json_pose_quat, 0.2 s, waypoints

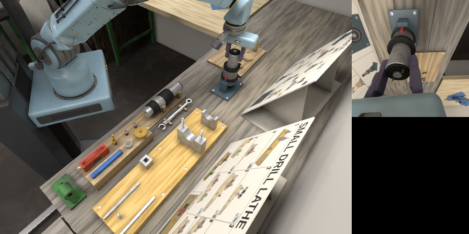R 620 -162 156, 0 0 -100, -68 74 0, 37. Base. Camera 254 -739 636, 17 60 -78, 95 -30 -2
{"arm": {"position": [0.620, -0.162, 0.156], "rotation": [0.001, -0.363, 0.932, 0.000], "gripper": 0.037}, "base": [0.000, 0.000, 0.000]}

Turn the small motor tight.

{"arm": {"position": [0.620, -0.163, 0.158], "rotation": [0.001, -0.366, 0.931, 0.000], "gripper": 0.031}}
